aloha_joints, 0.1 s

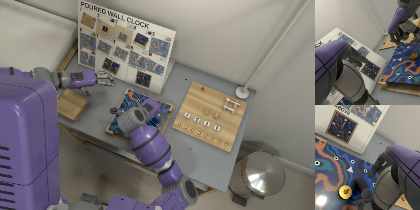R joints 54 24 -45 115 4 -102 63, 488 -103 63, 0 0 -100, 95 -32 0, 13, tips 17 27 106, 17 67 108, 7 43 74, -10 40 66. L joints 107 60 -104 111 86 -14 -8, 512 100 139, 21 -31 -93, -53 76 -38, 96, tips 15 9 124, 21 -102 125, 4 -102 125, -12 -103 122. Torso joints 439. Base. Camera 152 -238 1033, 37 11 -92, 28 -96 0
[1.873, 1.048, -1.809, 1.936, 1.504, -0.238, -0.146, 1.00, 0.015, 0.009, 0.124, 0.021, -0.102, 0.125, 0.004, -0.102, 0.125, -0.012, -0.103, 0.122, 0.935, 0.412, -0.780, 2.014, 0.072, -1.779, 1.101, 0.14, 0.017, 0.027, 0.106, 0.017, 0.067, 0.108, 0.007, 0.043, 0.074, -0.010, 0.040, 0.066, 0.439, 0.000, 0.000, 0.000]

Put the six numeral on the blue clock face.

[1.873, 1.048, -1.809, 1.937, 1.503, -0.239, -0.145, 1.00, 0.015, 0.008, 0.124, 0.021, -0.102, 0.126, 0.004, -0.102, 0.125, -0.012, -0.103, 0.122, 0.934, 0.535, -0.698, 2.004, 0.203, -1.660, 1.018, 0.16, 0.017, 0.025, 0.106, 0.017, 0.069, 0.108, 0.007, 0.043, 0.073, -0.010, 0.040, 0.066, 0.439, 0.000, 0.000, 0.000]
